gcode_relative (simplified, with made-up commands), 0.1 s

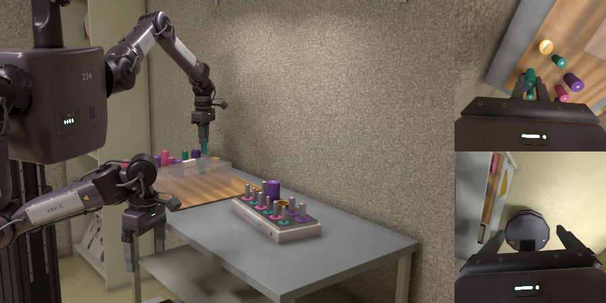R 369 -66 54, 0 0 -100, 0 -100 0, 110. L 61 772 121, 0 1 -100, 0 -100 -1, 22. Base. Camera 1055 -1013 605, -43 87 -25, 89 45 0

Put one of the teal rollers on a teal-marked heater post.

T2 G91 G1 X14.6 Y-13.7 Z8.9 A0.0 B0.0 C0.0 S12.5
